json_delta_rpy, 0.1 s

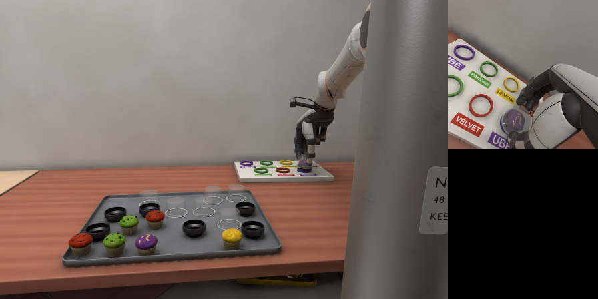R 856 -16 875, 2 0 -100, 100 7 2, 54, tips 21 28 177, 34 104 178, 9 104 178, -14 57 94, -30 55 84. Base. Camera -215 249 1143, 97 2 -22, 3 -100 0

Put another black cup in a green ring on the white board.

{"arm": {"position": {"x": -0.4, "y": 0.3, "z": 9.9}}}
